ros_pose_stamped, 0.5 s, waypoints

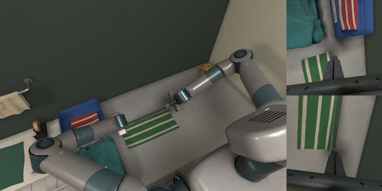R 600 -135 132, 43 0 -90, 90 0 43, 2. L 601 236 132, 43 0 -90, 90 -1 43, 2. Base. Camera 54 279 1119, 56 -23 -79, -42 -91 -4
right_pose: {position: {x: 0.6001, y: -0.1355, z: 0.1319}, orientation: {x: 0.691, y: 0.688, z: 0.155, w: 0.157}}
right_gripper: {position: 0.0019}
left_pose: {position: {x: 0.6015, y: 0.2359, z: 0.1318}, orientation: {x: 0.692, y: 0.687, z: 0.157, w: 0.155}}
left_gripper: {position: 0.0019}
base: {forward: 0.0000, left: 0.0000, turn_left: 0.000}

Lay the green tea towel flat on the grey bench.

right_pose: {position: {x: 0.5209, y: -0.1422, z: 0.0745}, orientation: {x: 0.689, y: 0.686, z: 0.166, w: 0.167}}
right_gripper: {position: 0.0000}
left_pose: {position: {x: 0.5269, y: 0.2295, z: 0.0752}, orientation: {x: 0.690, y: 0.685, z: 0.166, w: 0.165}}
left_gripper: {position: 0.0001}
